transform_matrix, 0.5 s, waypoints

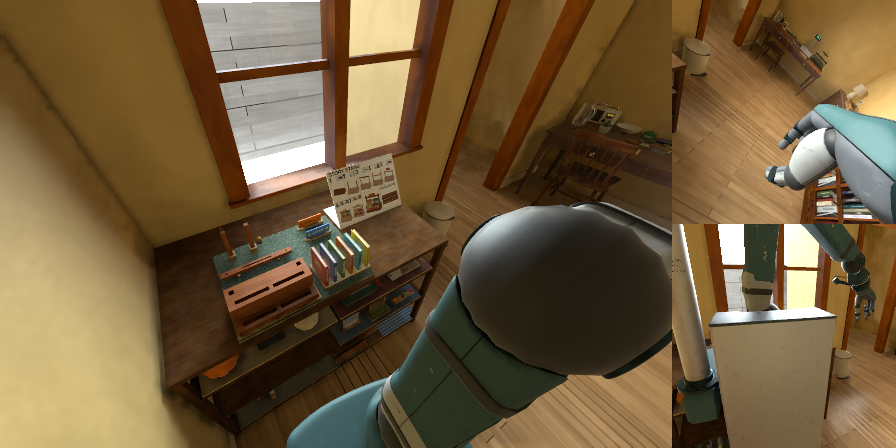R 137 -434 419, 0 0 -100, 14 -99 0, 18, tips 15 24 124, 15 70 126, 6 43 75. Base. Head -20 42. Camera 19 144 930, 70 -26 -67, -34 -94 0
matrix: 0.990 0.142 -0.001 0.137 0.142 -0.990 -0.001 -0.434 -0.001 0.001 -1.000 0.419; gripper: 0.018; thumb: 0.015 0.024 0.124; index: 0.015 0.070 0.126; middle: 0.006 0.043 0.075
base: 0.000 0.000 0.000
head: -0.351 0.733

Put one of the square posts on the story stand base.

matrix: 0.990 0.143 0.000 0.137 0.143 -0.990 -0.001 -0.434 0.000 0.002 -1.000 0.346; thumb: 0.015 0.023 0.124
